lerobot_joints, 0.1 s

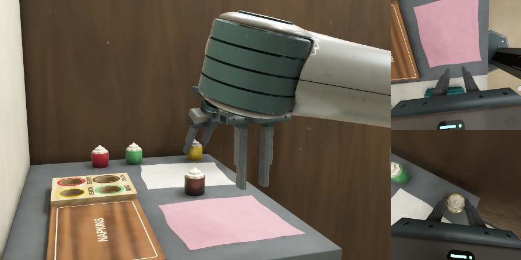R joints 96 61 -103 106 60 -81 91, 664 -482 37, 37 -34 -87, -68 -73 0, 54. L joints 100 37 -85 131 104 -93 33, 435 134 123, 0 0 -100, -87 -49 0, 37. Torso joints 615. Base. Camera 409 924 368, 17 -97 -18, -98 -18 1
{"right_j1.pos": 96.4, "right_j2.pos": 61.4, "right_j3.pos": -103.0, "right_j4.pos": 105.6, "right_j5.pos": 60.4, "right_j6.pos": -81.4, "right_j7.pos": 91.2, "right_grip.pos": 42, "left_j1.pos": 100.3, "left_j2.pos": 37.3, "left_j3.pos": -85.0, "left_j4.pos": 130.5, "left_j5.pos": 103.5, "left_j6.pos": -92.9, "left_j7.pos": 33.1, "left_grip.pos": 29, "t1.pos": 614.9, "forward.pos": 0.0, "left.pos": 0.0, "turn_left.pos": 0.0}

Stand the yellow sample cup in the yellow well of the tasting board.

{"right_j1.pos": 98.6, "right_j2.pos": 60.5, "right_j3.pos": -101.5, "right_j4.pos": 105.9, "right_j5.pos": 62.6, "right_j6.pos": -83.9, "right_j7.pos": 89.9, "right_grip.pos": 37, "left_j1.pos": 100.4, "left_j2.pos": 37.3, "left_j3.pos": -85.0, "left_j4.pos": 130.7, "left_j5.pos": 103.6, "left_j6.pos": -92.9, "left_j7.pos": 33.2, "left_grip.pos": 29, "t1.pos": 614.7, "forward.pos": 0.1, "left.pos": 0.2, "turn_left.pos": 0.0}
